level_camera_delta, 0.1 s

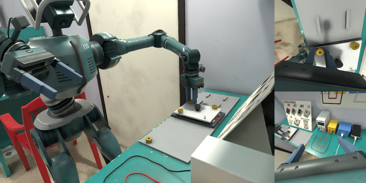R -184 122 421, 79 59 -15, -16 -4 -99, 110. L 224 379 826, 0 100 -1, 43 -1 -90, 31. Base. Camera 1234, -4 35 94, 99 10 0

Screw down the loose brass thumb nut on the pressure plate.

R500500500 L499500501501445501500 B500500500
